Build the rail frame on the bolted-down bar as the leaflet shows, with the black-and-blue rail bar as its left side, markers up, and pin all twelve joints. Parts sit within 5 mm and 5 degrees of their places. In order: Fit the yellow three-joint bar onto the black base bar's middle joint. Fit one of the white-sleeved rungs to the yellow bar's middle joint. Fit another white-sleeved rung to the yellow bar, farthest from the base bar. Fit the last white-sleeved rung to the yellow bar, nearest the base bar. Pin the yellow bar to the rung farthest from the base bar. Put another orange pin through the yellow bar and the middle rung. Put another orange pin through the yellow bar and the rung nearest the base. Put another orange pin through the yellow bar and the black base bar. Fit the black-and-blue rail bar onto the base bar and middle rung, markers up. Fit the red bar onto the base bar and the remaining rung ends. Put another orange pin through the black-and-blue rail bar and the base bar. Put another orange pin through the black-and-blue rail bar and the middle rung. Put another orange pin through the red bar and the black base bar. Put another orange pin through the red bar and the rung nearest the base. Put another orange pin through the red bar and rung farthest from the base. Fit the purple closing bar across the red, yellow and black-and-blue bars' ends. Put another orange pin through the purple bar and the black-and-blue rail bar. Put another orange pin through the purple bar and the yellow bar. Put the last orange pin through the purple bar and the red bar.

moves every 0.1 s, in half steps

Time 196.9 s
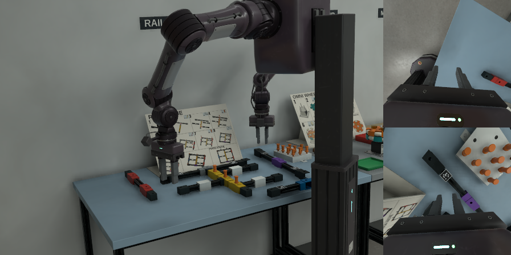C512 R578626736500600500594500466025e630503745 L475613582500600500430500572044e495495528

R583500571
R577508564
R568518556
R546532540
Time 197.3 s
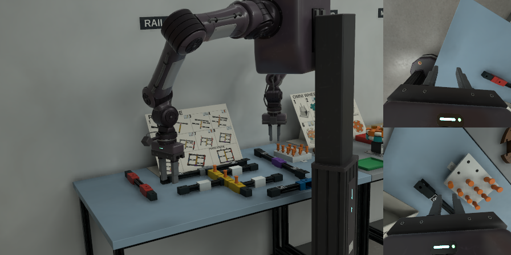C512 R595628751500600500594500466025e640499742 L475613582500600500430500572044e495495528

R524542522
R508546506e469522508
R502544499e468524506
R501526497e482516502
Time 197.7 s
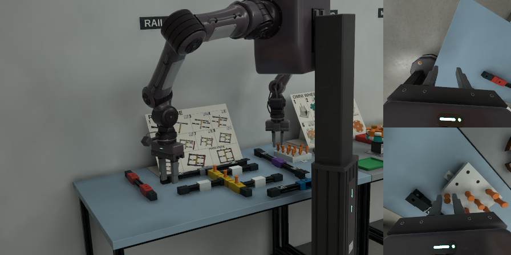C512 R597638754500600500594500466025e635504743 L475613582500600500430500572044e495495528

R503508497e494506500
Re496500501
hold
hold
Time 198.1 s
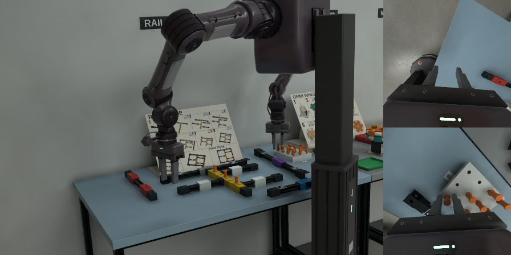C512 R598639754500600500594500466025e634505743 L475613582500600500430500572044e495495528

R502498499500500500475
hold
hold
hold
hold
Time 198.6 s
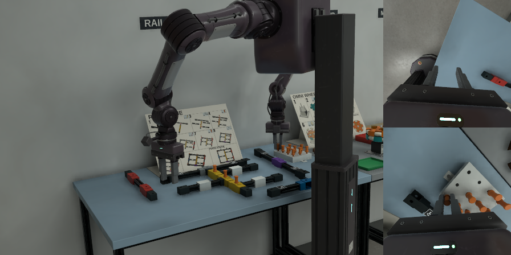C512 R598639754500600500594500466015e635505743 L475613582500600500431500572044e495495528

hold
R501496497
R502480499
R500462500
R497450497
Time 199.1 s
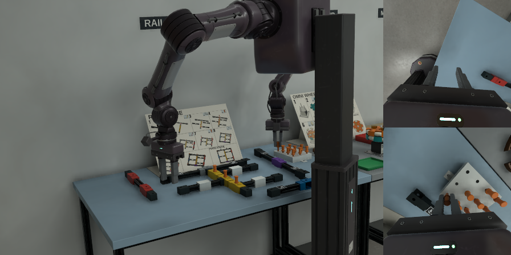C512 R598635754500600500594500466015e637502743 L475613582500600500430500572044e495495528

R491448490
R473460475500498500500
R453476458500496500500
R437492444500494500500
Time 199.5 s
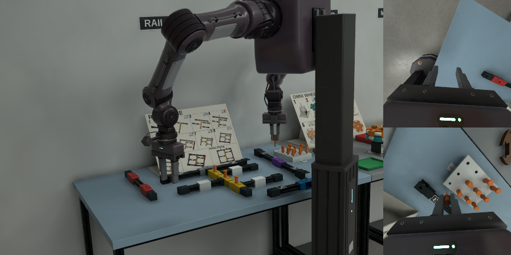C512 R592626749500600500595500468015e640499742 L475613582500600500430500572044e495495528

R428502437500494500500e448522514
R425506433500496500500e433526515
R425506435500496500500e430528511
R444506448500496500500e444522507
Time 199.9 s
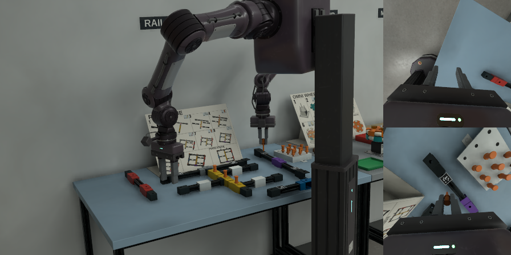C512 R575627735500600500596500471015e627504745 L475613582500600500430500572044e495495528

R464504465500496500500
R482500483
hold
hold
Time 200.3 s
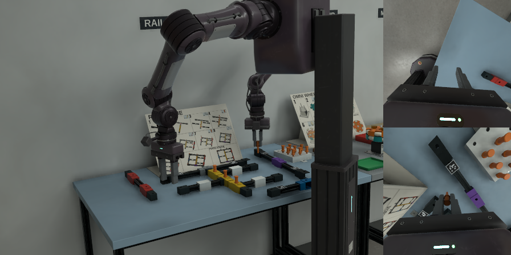C512 R570628730500600500596500473015e622506746 L475613582500600500431500572044e495495528

hold
B500501500
B503505499
B508514498
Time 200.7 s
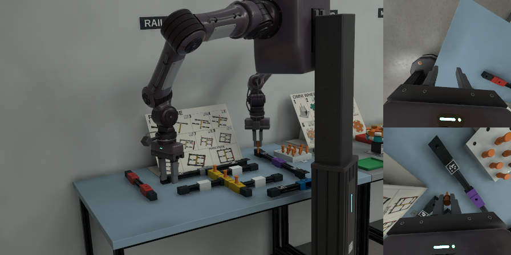C512 R569628730500600500596500473015e621506745 L474613582500600500431500572044e494495527

B513525496
B518535495
B523542494
B527548493
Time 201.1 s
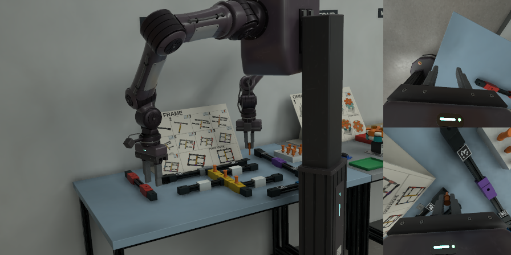C512 R556628723500600500596500471015e608506738 L459613576500600500432500573044e478495522

B529553492
B530556492
B530556492
B530555492
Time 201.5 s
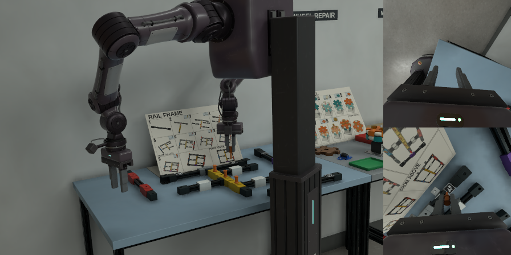C512 R534628712500600500595500469015e587506726 L433613568500600500433500575044e451495513

B528552492
B525547493
B522540494
B518532495
